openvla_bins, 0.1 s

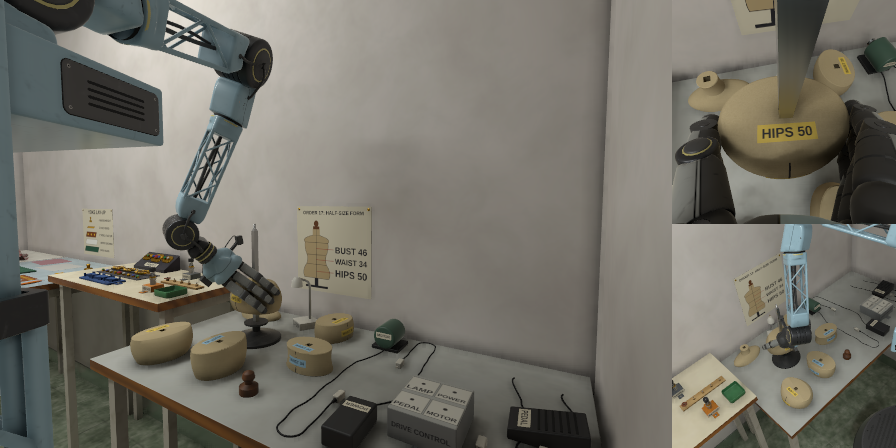R -252 204 1062, 55 66 51, 65 5 -76, 152, tips 0 -96 174, 30 87 179, 0 95 176, -30 89 179. Camera 415, 0 -100 -6

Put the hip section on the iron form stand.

128 136 128 128 128 128 255 128 128 128 128 128 128 128 128 128 128 128 128
